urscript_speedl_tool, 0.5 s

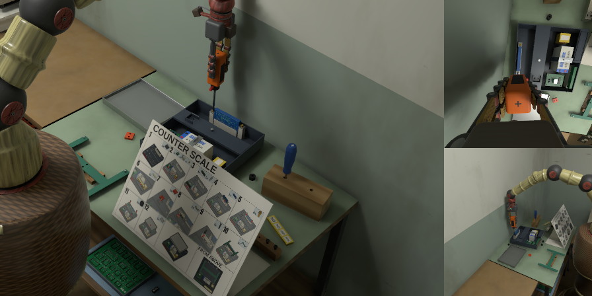R 71 1141 1667, 1 100 -1, -50 0 -86, 41. Base. Camera 1367, 5 66 75, 100 -8 0

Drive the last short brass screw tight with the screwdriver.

speedl(in_tool([0.032, 0.006, -0.052, 0.00, 0.00, 0.04]), a=5)
rq_move(197)
set_base([0.000, 0.000, 0.000])
